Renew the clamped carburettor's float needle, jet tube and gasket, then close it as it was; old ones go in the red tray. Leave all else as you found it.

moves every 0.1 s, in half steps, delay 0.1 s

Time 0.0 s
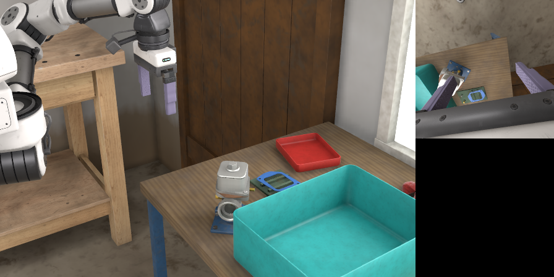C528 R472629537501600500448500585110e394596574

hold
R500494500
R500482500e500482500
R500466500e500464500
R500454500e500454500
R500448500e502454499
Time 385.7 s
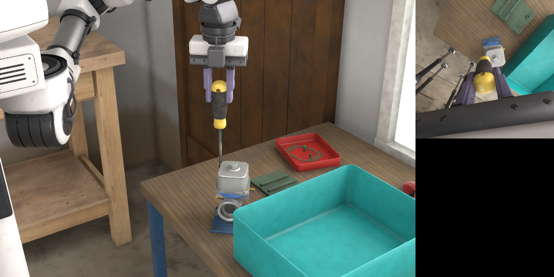C528 R505621522500600499599500484031e433578574

R494502502500586500500e520552520
R495500503498604501500e521552517
R495500505498606501500e507530511
R496500507498608501500e495510505
R496500507498608501500e492502502
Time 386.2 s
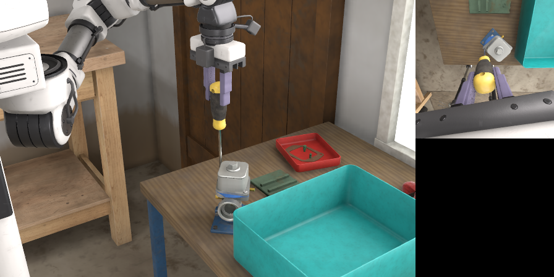C528 R504622523500600500563500422031e437587577

R500500506498608501500e494500502
R500500506498608501500e496500501
R502500508498608501500e498500501
R504500507498608501500e498500501
R503500505498608501500e500500500
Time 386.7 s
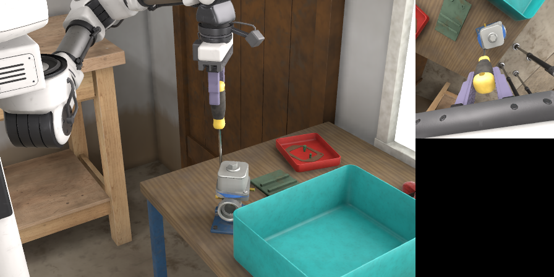C528 R504622525500600500467500406031e435587578

R505500503498608501500e506504500
R507500502498608501500e506500498
R507500502499608502500e503492497
R506500500498608501500e506498498
R506498498500600500500e503492497
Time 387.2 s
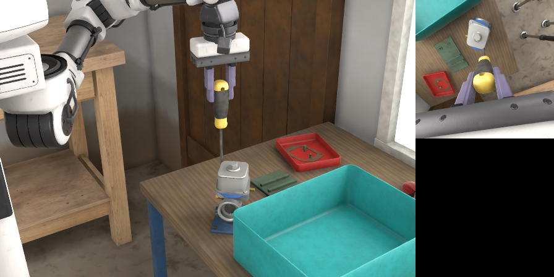C528 R506622526500600500402500478031e436587577

R504488499501562502500e500482494
R500478500501516502500e496478493
R496482501500460500500e488476493
R494494502502416499500e480472493
R494500502502398499500
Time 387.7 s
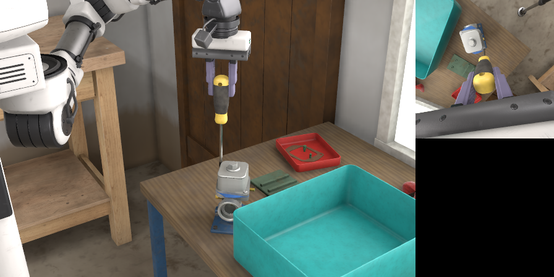C528 R506619526499600500401499513031e435583576

R494500500500396500500e481478492
R493500496500396500500e487490497
R493500496500398500500e494498500
R495500495502398499500e501504502
R497500495502396501500e498498501
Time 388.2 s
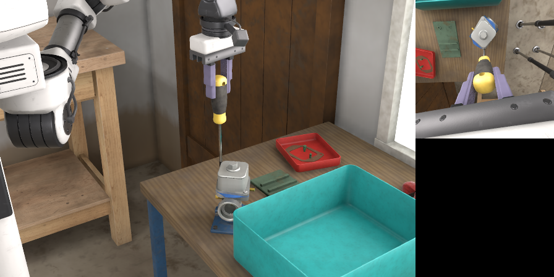C528 R505619525500600499433499426031e431578574

R498500492501394502500e501492496
R498500492500396500500e502504501
R498500492502396499500e505508503
R500500494502396499500e506502500
R504500493500396500500e506498498
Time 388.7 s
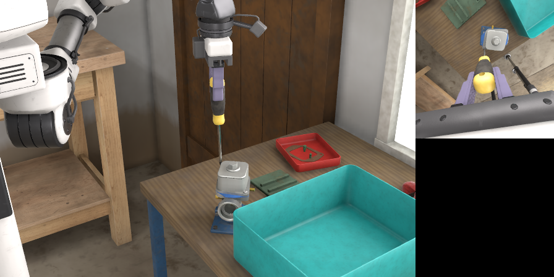C528 R504619523500600500524500403031e432578574

R504500493500396500500e506498498
R505500495501396502500e505496497
R505500497502400501500e508500498
R504500499502426499500e511510503
R502500499500458500500
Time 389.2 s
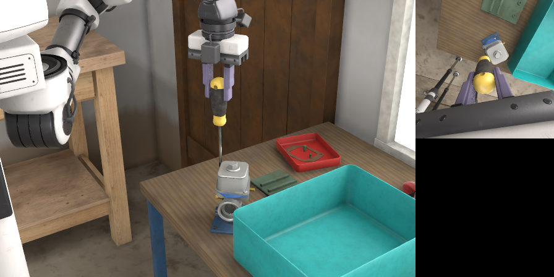C528 R505620522500600500594500465031e433578574

R502500499500482500500
hold
hold
hold
R500506500
R499512498
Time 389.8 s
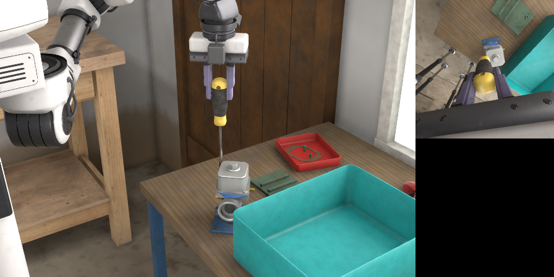C528 R506620522500600500599500484031e434578574

R499512498
R500508500
R500504500
R498502501
hold
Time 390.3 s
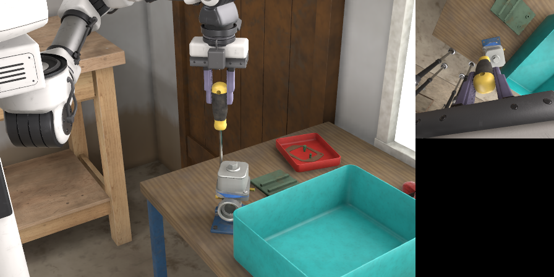C528 R506622521500600500599500484031e434579574

R500500500
R500500500500506500500
R498500501500542500500e513528509
R494500502498580501500
R495500503498598501500
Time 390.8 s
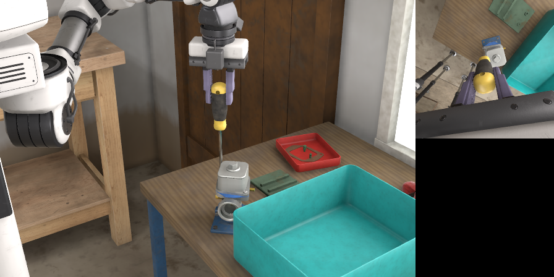C528 R505622522500600500596500471031e435581575

R495500505498598501500e506522507
R497500503498580501500
R497500503498560501500e494500502
R499500502498552501500e491490498
R499500502498548501500
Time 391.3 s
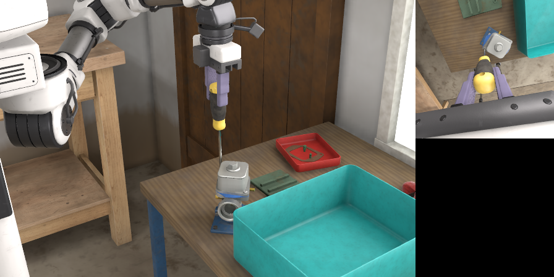C528 R504622523500600500547500412031e437587577

R499500502498548501500e503512503
R499500504498550501500e496496499
R499500504498550501500
R501500502498548501500
R501500502499536502500e504506501
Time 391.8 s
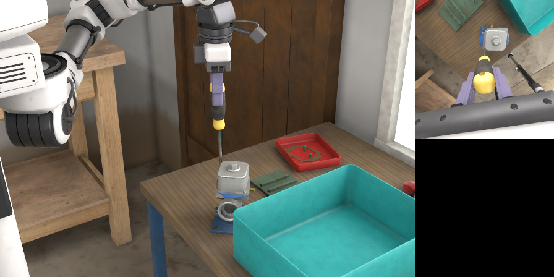C528 R504622524500600500503500400031e436588578

R500500500498524501500e495490497
R498500501500518500500e491486496
R500500500500518500500e495490497
R500500500499518502500
R500500500499516502500
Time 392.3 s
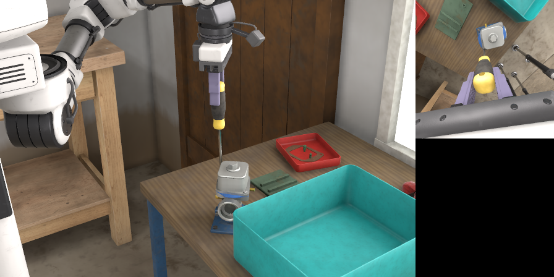C528 R504622524500600500479500402031e435587577

R498500501498516501500
R500500500500498500500
hold
hold
hold
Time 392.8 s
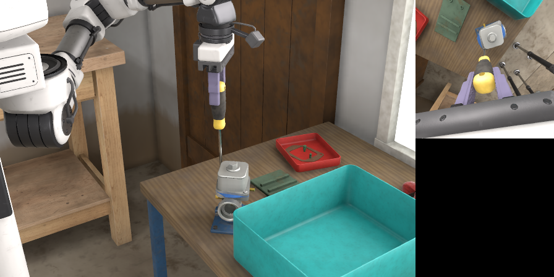C528 R504622524500600500474500403031e435587577

hold
R500476500500500500507
R500454500
R500444500
R502442499
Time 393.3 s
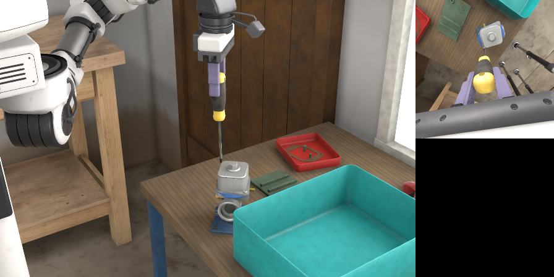C528 R504616524500600500474500403031e436585576

R506438498
R518436497499502498500
R550436495498512494500
R583442495498520492500
R608464492497524490500
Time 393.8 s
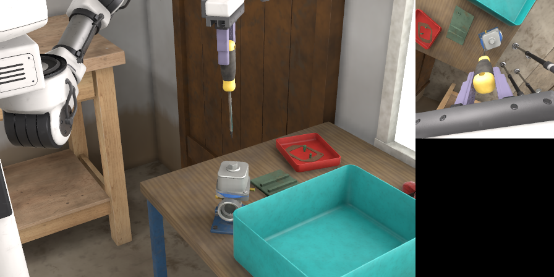C528 R512599524502600499468499405031e441577572

R618484492497526488500
R620502491495528489500
R620514491495528489500
R619524489495528489500
R617532490495526489500
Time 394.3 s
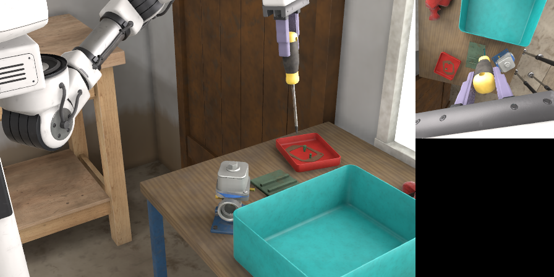C528 R543597522509599493446499416031e463578563

R615540490493526489500
R613546491493526489500
R609554490493526489500
R605560491494524491500
R599568493494522491500
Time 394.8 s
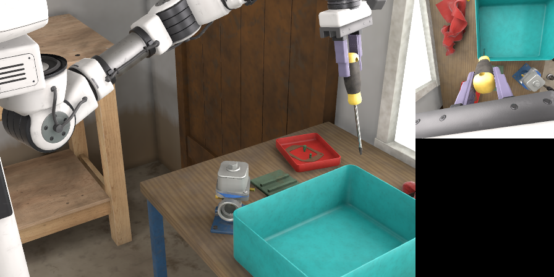C528 R573609519514598483427499432031e483587551

R591578493494522491500
R581588493494520493500
R571596494495516495500
R553604497497512497500
R537606499499508496500
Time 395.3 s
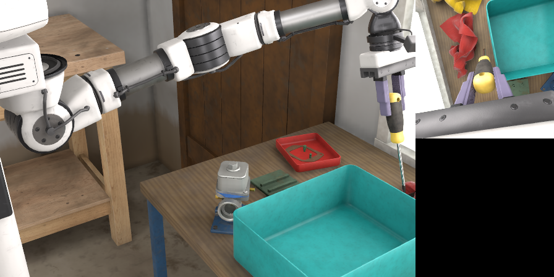C528 R595632517515596475416498446031e498598535

R518588499
R508562500
R502532501
hold
hold
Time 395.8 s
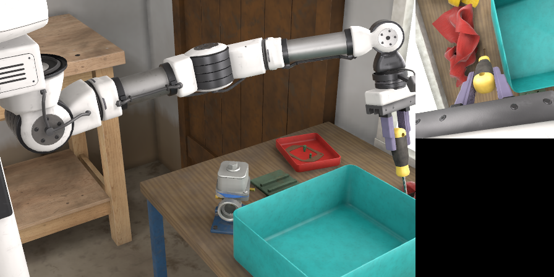C528 R599650517515595474415500448031e501608533

hold
hold
R485516522505500503500
R471534549510500508500
R463546565513500509500
R461556566517500510500
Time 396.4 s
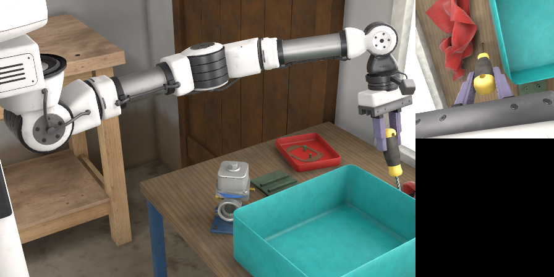C528 R595653524513597478415499448032e499609537

R461566564520500511500
R466570559517500510500
R468574552515500511500
R472576544515500509500
R478574535512500507500
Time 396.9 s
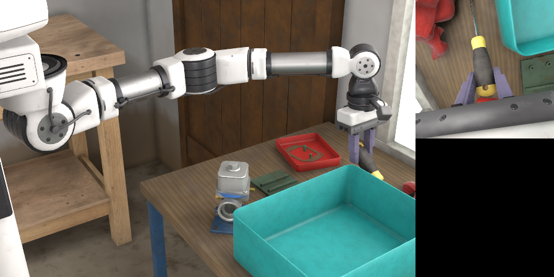C528 R585671539504600493415500448032e493615547

R484568527510500506500
R490556517507500504500
R493546512
R496538507503500503500
R496532507
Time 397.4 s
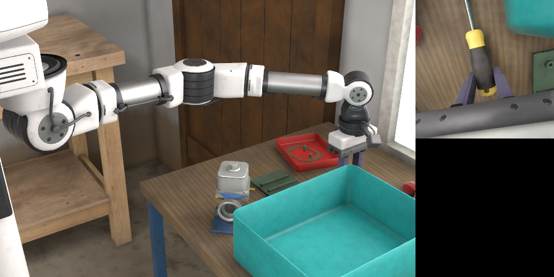C528 R582687545500600499415500448032e492622548

R499520502502500501500
hold
R500502500
hold
R500502500502502499518
hold
